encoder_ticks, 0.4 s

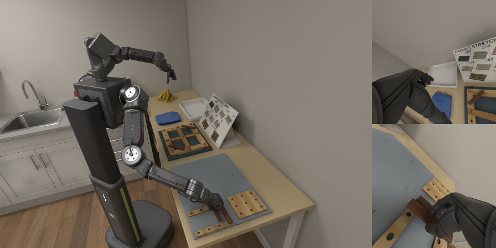R joints -50 19 69 70 85 -47 -53, -27 -669 882, -1 0 -100, 75 -66 0, 16, tips 13 25 104, 20 54 105, 5 54 105, -8 34 49, -18 34 44. L joints 122 1 -111 82 88 -69 82, 549 -92 1277, 0 0 -100, -100 0 0, 81, tips 13 10 103, 18 -89 104, 3 -90 105, -11 -90 102, -24 -88 86. Torso joints 885. Base. Camera -592 -925 1682, 73 48 -48, 50 -86 -8
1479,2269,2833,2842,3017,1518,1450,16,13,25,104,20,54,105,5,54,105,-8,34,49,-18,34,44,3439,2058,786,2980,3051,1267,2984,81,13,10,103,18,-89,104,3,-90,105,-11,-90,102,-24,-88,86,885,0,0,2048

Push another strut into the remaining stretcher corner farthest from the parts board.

1457,2207,2797,3098,2949,1444,1497,1,14,36,101,19,49,103,5,50,103,-8,35,47,-18,34,44,3440,2057,787,2978,3053,1265,2982,81,13,10,103,18,-89,104,3,-90,105,-11,-90,102,-24,-88,86,884,0,0,2048
